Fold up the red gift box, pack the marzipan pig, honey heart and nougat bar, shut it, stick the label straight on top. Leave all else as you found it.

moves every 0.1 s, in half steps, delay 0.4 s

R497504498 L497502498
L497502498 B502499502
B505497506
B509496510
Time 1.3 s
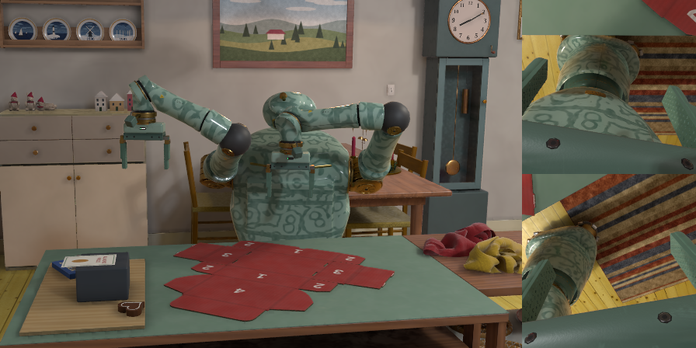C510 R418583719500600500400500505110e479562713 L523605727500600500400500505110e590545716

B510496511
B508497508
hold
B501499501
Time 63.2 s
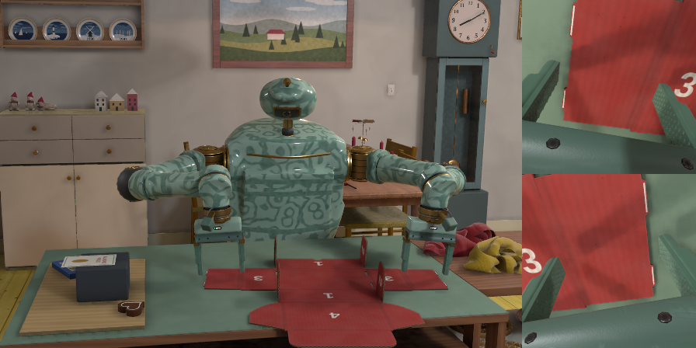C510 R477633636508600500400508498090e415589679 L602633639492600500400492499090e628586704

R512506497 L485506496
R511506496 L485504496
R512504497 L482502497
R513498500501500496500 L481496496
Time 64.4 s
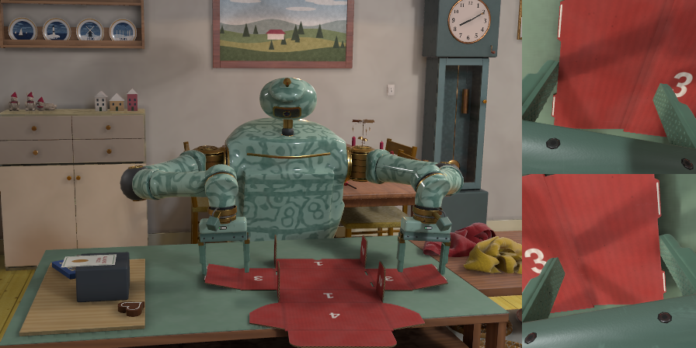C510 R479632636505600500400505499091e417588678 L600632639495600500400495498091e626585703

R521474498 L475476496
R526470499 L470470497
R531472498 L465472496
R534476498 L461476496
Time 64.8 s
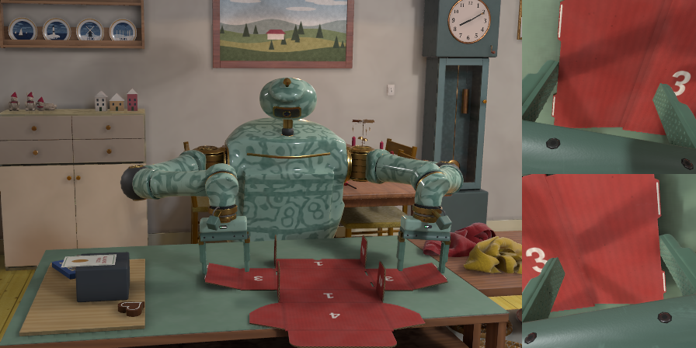C510 R480631636505600500400505499091e417588677 L600632639495600500400495498091e626585703

R536480499 L459480494
R537486498 L459486494
R532492497 L464492495
R507502498 L491502496
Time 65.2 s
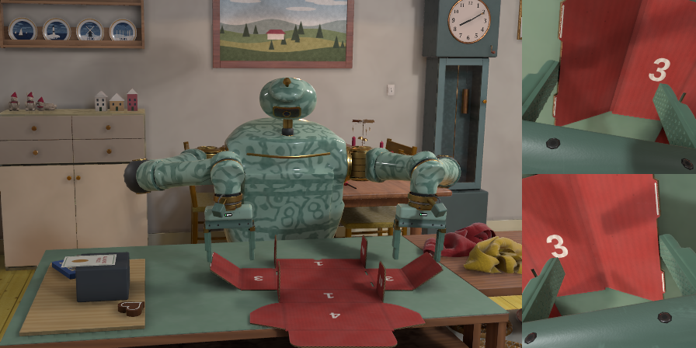C510 R483623636505600500400505499091e420583676 L596623639495600500400495498091e625581702

R478514496 L518514496
R462528497 L534526495
R460538497 L538536496
R465548496 L532548497
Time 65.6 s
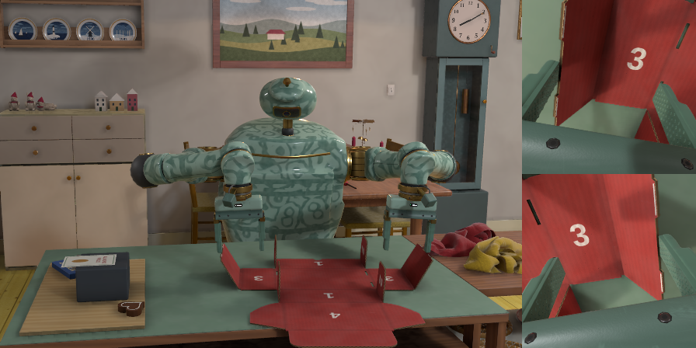C510 R489618636506600500400506499091e425579674 L590618639495600500400495499090e622577700

R475554496 L524554498
R482552497 L517552498
R485544496 L511542496
R491526498 L505524496
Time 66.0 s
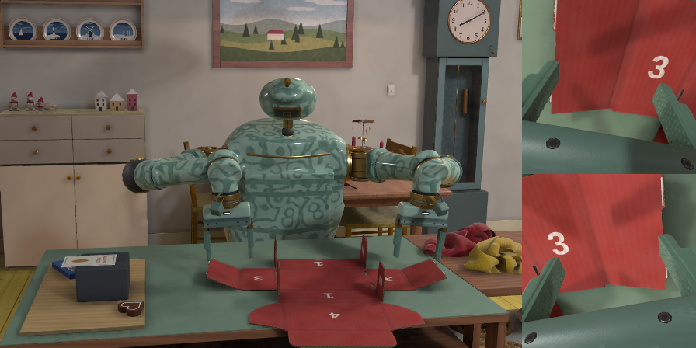C510 R482623636508600500400508499090e419583677 L597623639493600500400493499090e625580702

R497510498
hold
hold
R510504497 L488502496
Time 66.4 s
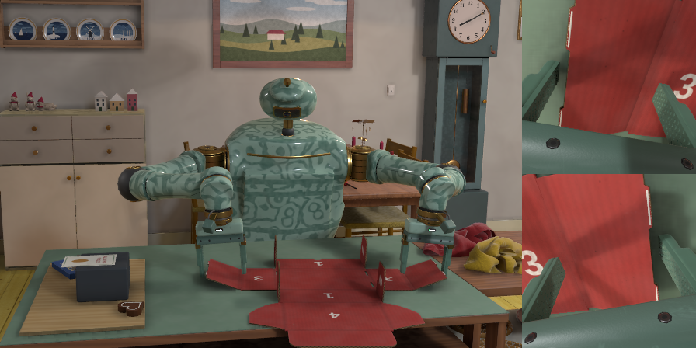C510 R478633636508600500400508499090e415589679 L601634639492600500400492499090e628586704

R520500497 L478500496
R518492496 L478492496
R511488496 L480486497
R497492498500498500500e508494496 L474490508500496500500
R482502497500494500500e499500502 L467500518500494503500
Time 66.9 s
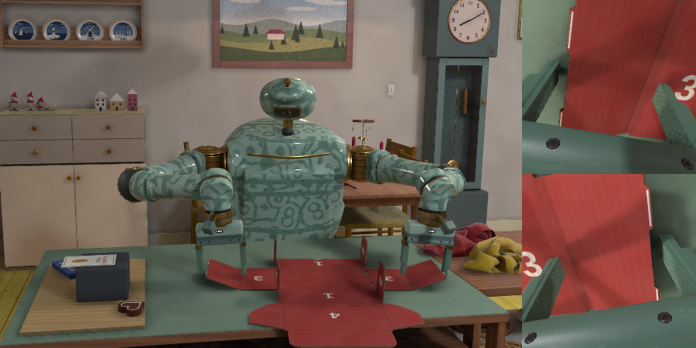C510 R478634636508600500400508499090e416589679 L601634639492600500400492499090e627587704

R475506494501492498500 L465506524500492503500
R473506492501492498500 L464506525502492501500
R472506494501492498500 L462506524502492501500
R474506495501492498500 L462504524502494504500
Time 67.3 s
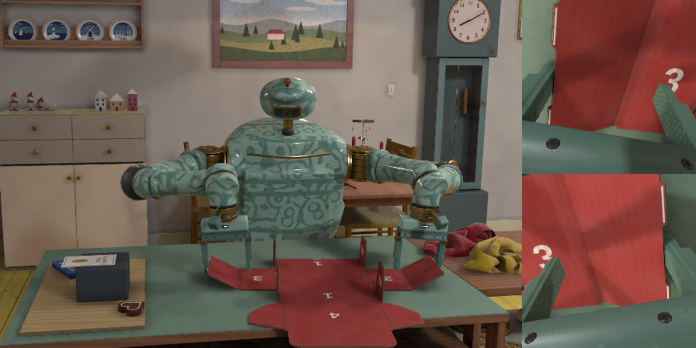C510 R481631636507600500400507499091e417588678 L598632639493600500400493498091e627585703

R474508495500492497500 L462504524502494504500
R475508494501492498500 L462506524502492501500
R475506494501492498500 L462506524502492501500
R481502496501492498500 L466504522500494503500
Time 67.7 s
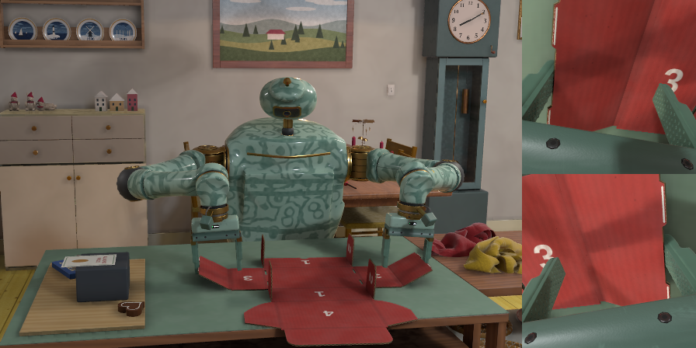C510 R475631635507600501400507493091e414589680 L591631645494600499401494492091e628584705

R497488498 L478504513
R514472501501498496500
R530462503501500488500
R538458503504500481500
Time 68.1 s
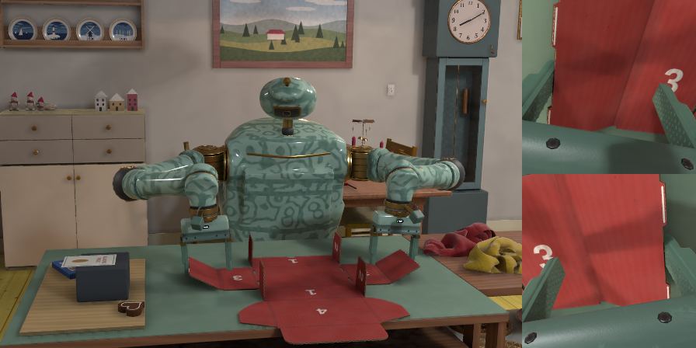C510 R468631635507600501401507487091e411589682 L583631651494600498401494486091e629583706

R546460505506500475500
R554468505504500471500 L495504496502500501500
R556478505504500468500
R555488506507500468500
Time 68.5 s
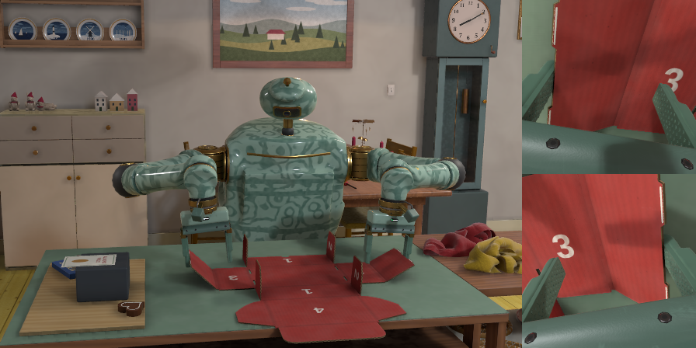C510 R470625635511599501402511485090e411586682 L581631653493600498401493485090e630582706

R554498505507500468500
R551506506506498465500
R544518505506498465500
R535528504504500468500 L495500496
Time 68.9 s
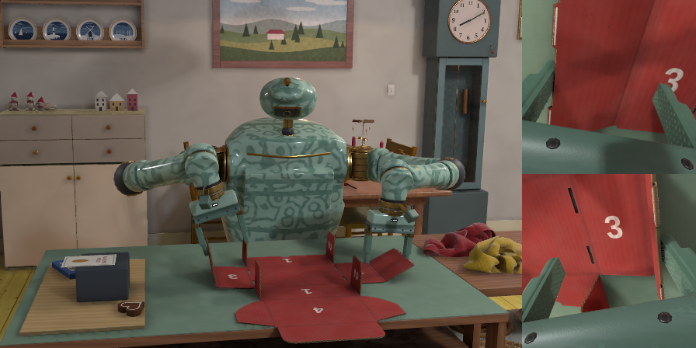C510 R482616637531595504406531485090e412586681 L581632653493600499401493485090e629583706

R526536502503500480500 L488486496
R517542500502500491500 L478468493500500503500
R510542497 L469458492500500510500
R504536498 L462456491498500519500e515498514
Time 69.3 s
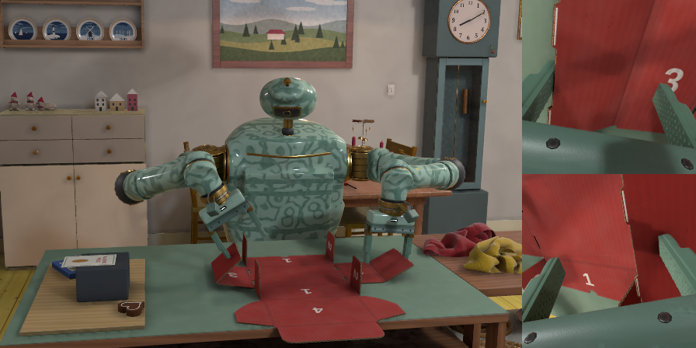C510 R493617639553584509417554487090e413592681 L581632653493600499401493485090e629583706

R501524498 L451460488496500525500
R500512497 L444468488496500529500
L441476488494500531500
L441486488496500532500
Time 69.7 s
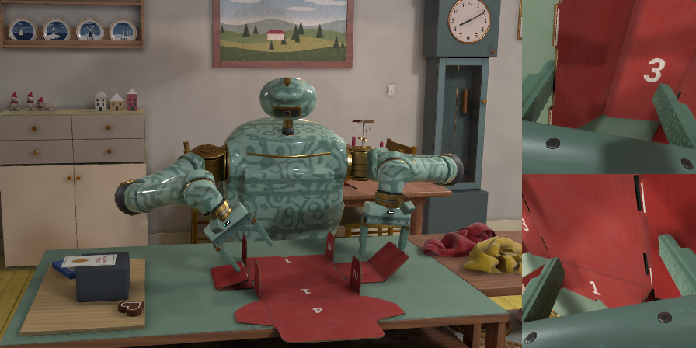C510 R497624639561579510422561487090e412599682 L577625653489599499402489485090e627579704

L442498487495500534500
L447506488495500534500
L456516489495500534500
L462526491496500532500
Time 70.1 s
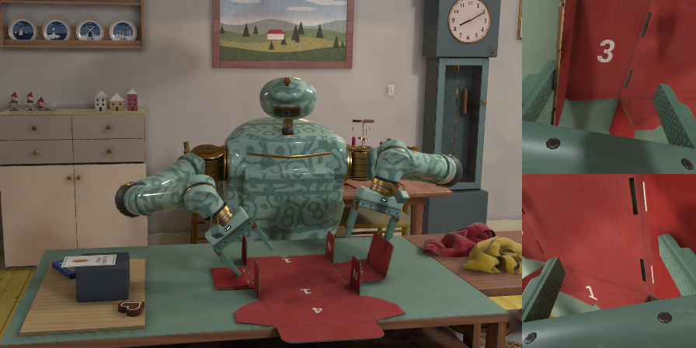C510 R497626640561579509422561487090e412600683 L566617651469595495406469485090e627581703

L472536491497500520500
L479542494498500509500
L485540496
L491536496
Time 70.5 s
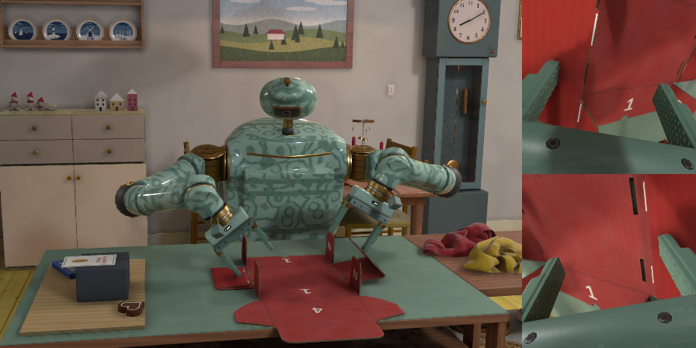C510 R497626640560579510422561487090e412600683 L555617649447584492417446487090e627589704

L496524495
L498512496
hold
hold
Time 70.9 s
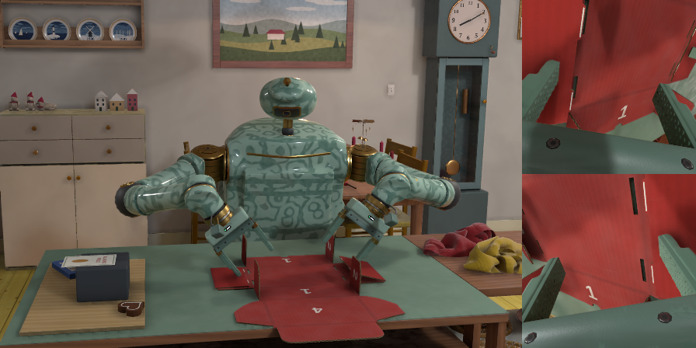C510 R497626640560579510422561487090e412600683 L550625648439579490422439488090e627597705

R491482496500502500500 L505482496501500498500
R482460494499502504500 L512458497502500494500
R468454493498500516500 L524452501504500485500
R457462490498500526500 L533462502504500475500
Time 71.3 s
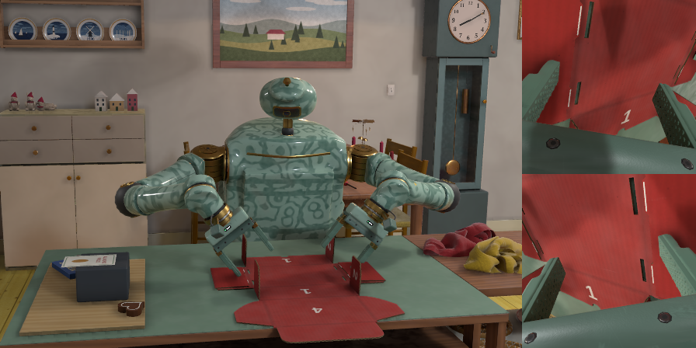C510 R497626640560579509422561487090e412600683 L550627648439579490422439488090e627598705

R451480488496500532500 L543480502504500468500
R448496489495500534500 L546496505506500465500
R451510488495500534500 L545510504506500465500
R456522489494500535500 L539520502506500465500
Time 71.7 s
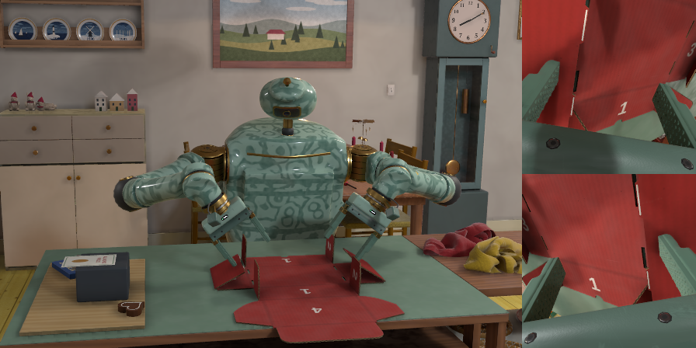C510 R494619639556582508419557487090e412595682 L553619649444582491419443487090e627592704

R464534491494500535500 L530534500506500465500
R476544492496500532500 L521544498504500468500
R494560495498500523500 L507560498502500477500
R507572498498500513500 L492570497504500485500
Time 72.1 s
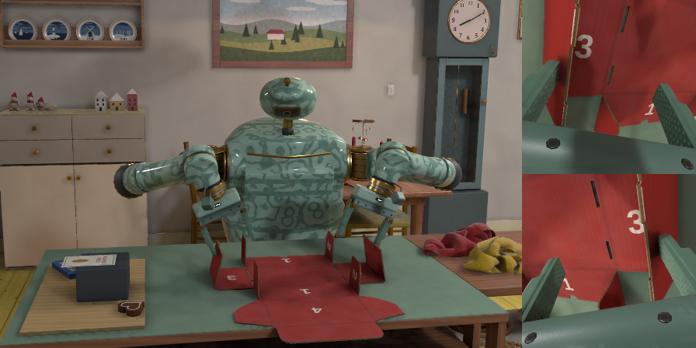C510 R483616638534594505407535486090e412586681 L563617650466594494407466486090e626582703

R513564500500500507500 L485562494
R514546501 L480546493501500496500
R519526502e521510488 L479526494
R522508501 L476508495
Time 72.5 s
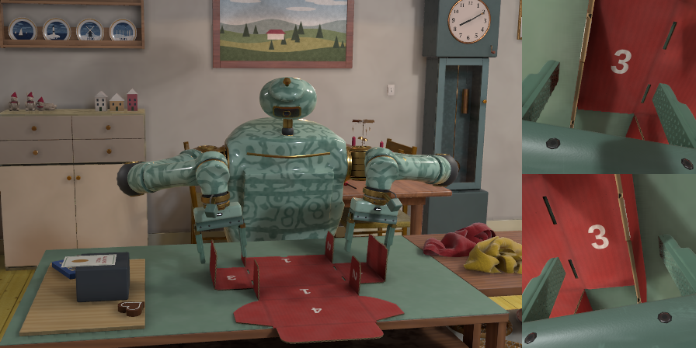C510 R479625637511599502402512485090e415586679 L568626651488599498402488485090e622580700

R517492500 L479490494
R513478500 L484476495
R519464502 L478462496
R523456502 L472456497
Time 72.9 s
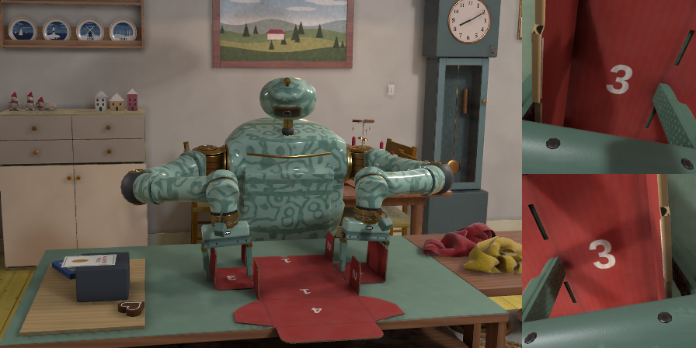C510 R482635637508600502401508485090e418591678 L565636650493600499401493485090e619584698

R532458504 L464456495
R536462505 L458460493500502507500
R542468504502500491500 L454468491500502510500
R538478503502500487500 L459478492500500513500e509502504
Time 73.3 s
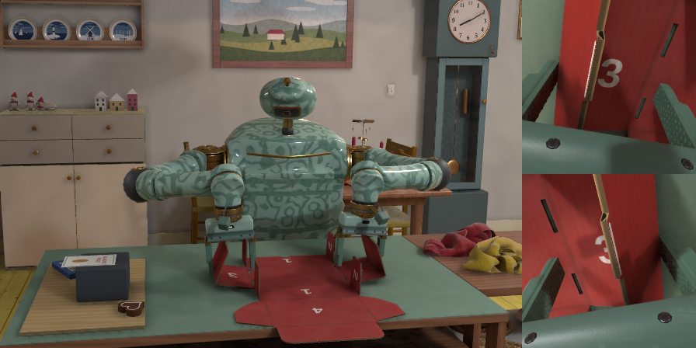C510 R483630637506600501401506486091e420588676 L563631650495600499401494484091e617580696

R504494498502498491500 L491494496500500507500
R469504492500498500500 L524504501500502500500
R454504491 L542502504
R456504492500500503500 L542502504500500500500
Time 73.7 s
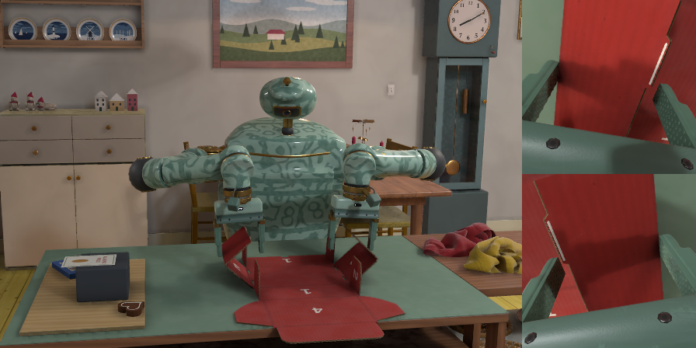C510 R490620639507600501401507486091e424581674 L557620649494600499401493485091e611574695

R472504494 L524502501
L507504498501500498500
hold
hold
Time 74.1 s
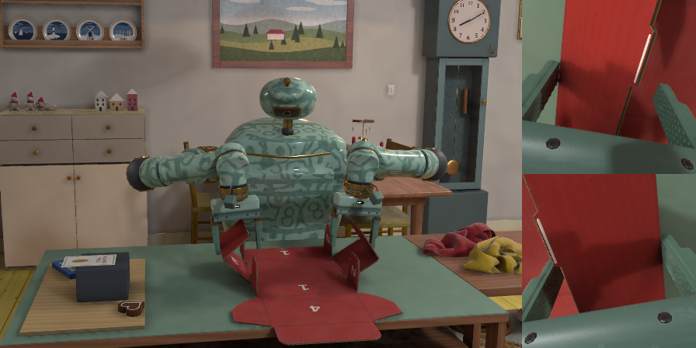C510 R486619638509600501402509485090e421581676 L560620650492600499401492485090e615575696

R498478496500500500506 L498476496500500500506
R498452496 L496450495
R499442502500494500500 L491442496500508500500
R500450507500486500500 L484448495498516499500
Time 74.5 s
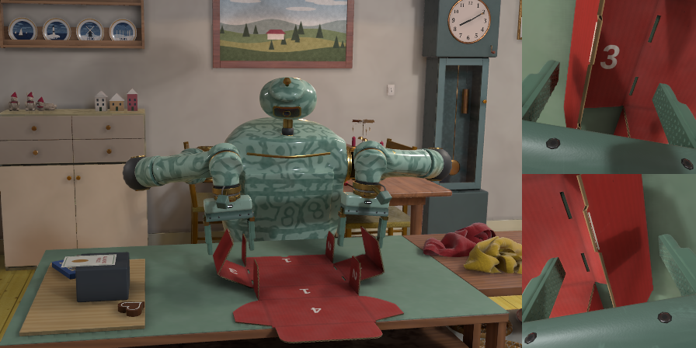C510 R483619638508600501401508485090e419581677 L564620650492600499401492485090e617575698

R503472512498476499500e514480495 L473470492497524500500
R504494518498468499500 L466492492496532502500
R503504520498464499500 L464504491497534500500
R503502522497464500500 L463504490496534499500
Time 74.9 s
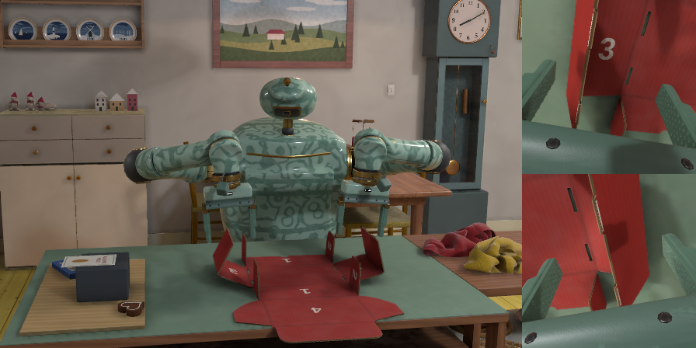C510 R483612638508600501402508484096e420575677 L564612650492600499401492486096e615569698

R505504524497464500500 L463502490494536501500
R503504522498464499500 L464504491496536502500
R503504520500464500500 L464504491496536502500
R504504521500466500500 L462502491494534501500e496518495
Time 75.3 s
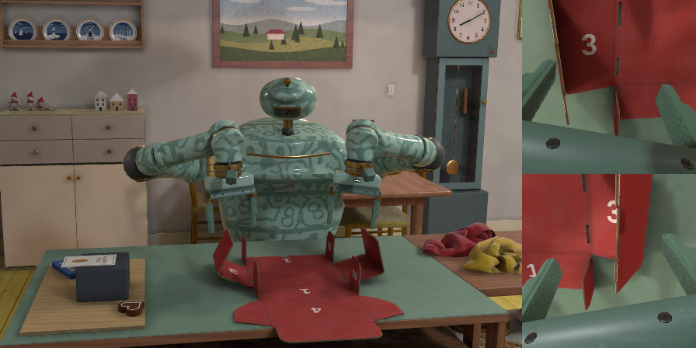C510 R484606642508600501408508461096e419575677 L557606649491600498401492510096e611568695

R505502524498466499500 L462502491494534501500
R503502522498464499500 L463506490496536499500
R503504520497464500500 L463510490497536500500
R504504521497464500500e514500491 L464512491496534502500
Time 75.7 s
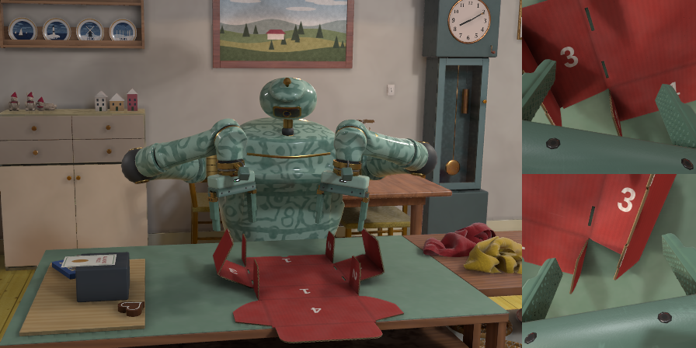C510 R485606648507600501422507437096e418576678 L549606648490599497408492537096e605571692

R503504522498466499500 L464516491494534501500
R503504522498466499500 L463520490494534501500
R503502522498464499500e511482496 L462528491494534501500
R504504521500464500500e514476495 L463532492496536502500
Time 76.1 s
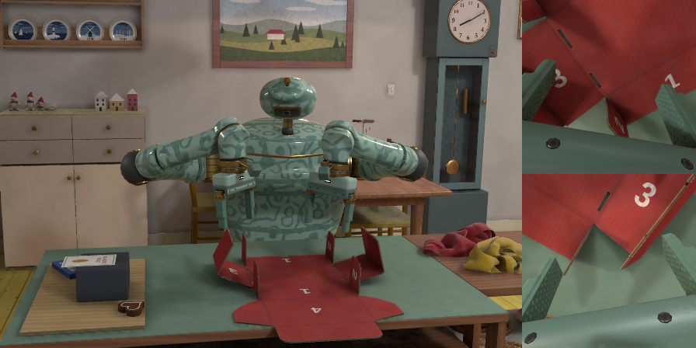C510 R486605653507600501442505419096e417578678 L541607647489599497421493561096e598574689

R504504521499466502500e515480494 L464536491496536502500
R503502522497464500500e515480494 L463540490494534501500
R502502521498464499500e512484494 L462540491494534501500
R503506520498466499500 L462540491496534499500
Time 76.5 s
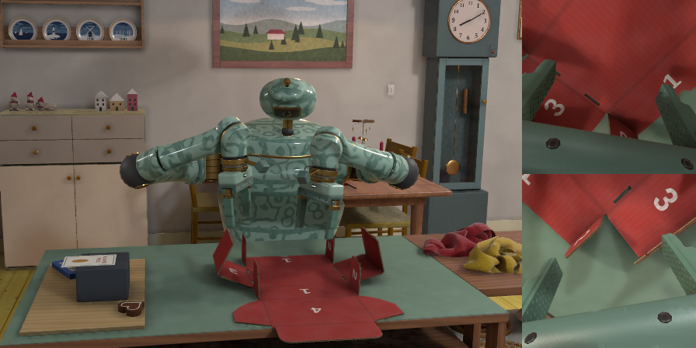C510 R487605659508600501467503406096e417579678 L534611646487599496440495580096e592580687

R504516521498466499500 L463538490497534500500
R503528520498470499500 L467534490496530502500
R500542510500482500500 L480522493497518500500
R499548502
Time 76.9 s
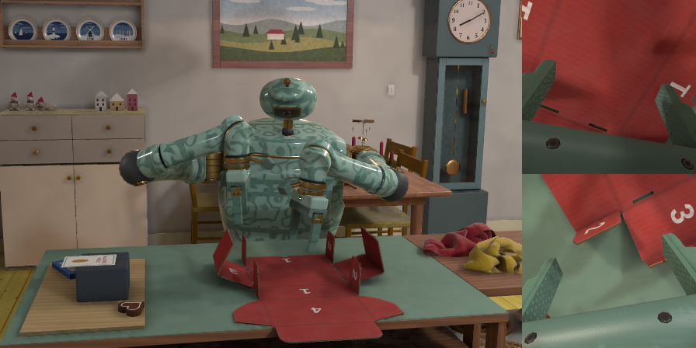C510 R488605664507600501493501400096e416578678 L526619645486599497464498593096e585588686

R500534497
R500514497
hold
L496504495
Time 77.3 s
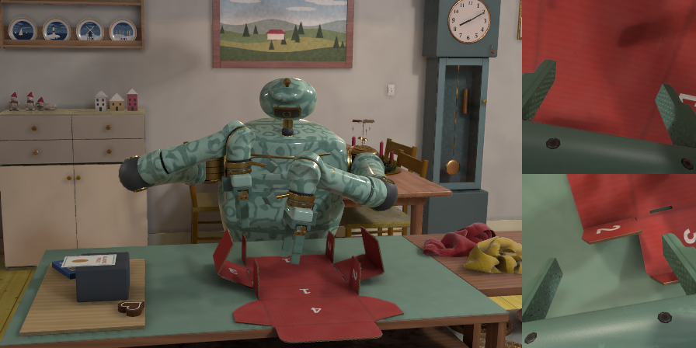C510 R489610668507600501514500401096e416583678 L520625644485599498485500599096e579594686

R498508496 L496508495
R498522496 L496528495
R500538497 L496550495e524544508
R500550497 L496554495
